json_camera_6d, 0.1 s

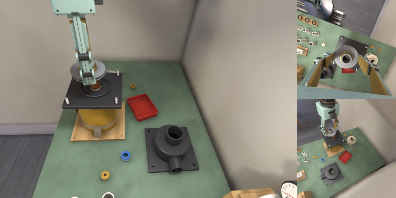R -179 -96 495, -9 70 70, -29 -69 66, 98. Camera 581, 9 -71 -70
{"arm": {"position": [-0.179, -0.096, 0.495], "rotation": [-0.952, 0.149, -0.267, -0.293, -0.694, 0.658], "gripper": 0.098}}

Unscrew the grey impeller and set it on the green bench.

{"arm": {"position": [-0.192, -0.059, 0.454], "rotation": [-0.993, -0.014, -0.115, -0.072, -0.703, 0.707], "gripper": 0.089}}
